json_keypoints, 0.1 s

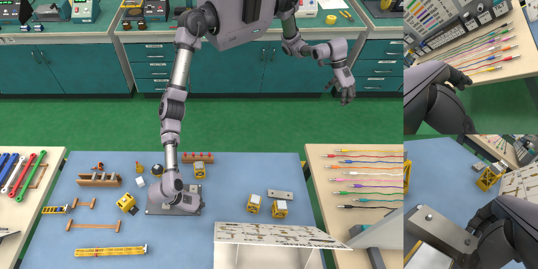R 466 -482 763, -6 4 -100, 50 87 0, 30, tips 15 24 124, 22 69 125, 5 69 125, -12 43 56, -28 40 51. L 396 329 968, 0 0 -100, -100 0 0, 96, tips 15 12 123, 26 -105 124, 5 -106 125, -16 -106 122, -40 -102 103. Base. Camera 880 -611 1802, -56 26 -79, 47 88 -4
{"right": {"points": [473.4, -487.2, 883.1, 453.6, -504.2, 763.4, 478.5, -460.8, 763.5], "thumb": [14.5, 24.0, 124.0], "index": [22.4, 69.0, 125.3], "middle": [5.0, 69.0, 124.7], "ring": [-11.8, 42.7, 55.6], "little": [-27.7, 39.9, 51.1]}, "left": {"points": [395.6, 329.7, 1088.4, 337.7, 329.5, 968.3, 453.7, 329.1, 968.5], "thumb": [15.1, 12.0, 123.1], "index": [25.9, -105.5, 124.4], "middle": [5.0, -106.2, 125.3], "ring": [-16.1, -106.3, 121.7], "little": [-39.7, -102.1, 103.2]}, "base": [0.0, 0.0, 0.000]}

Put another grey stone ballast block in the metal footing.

{"right": {"points": [473.6, -487.4, 883.8, 453.9, -504.1, 764.0, 478.5, -461.1, 764.2], "thumb": [14.5, 23.1, 124.0], "index": [22.4, 69.9, 125.3], "middle": [5.0, 69.6, 125.2], "ring": [-11.6, 42.4, 56.0], "little": [-27.5, 40.0, 51.1]}, "left": {"points": [395.6, 329.9, 1088.5, 337.7, 329.7, 968.5, 453.7, 329.2, 968.6], "thumb": [15.0, 12.0, 123.1]}, "base": [0.1, 0.1, 0.000]}
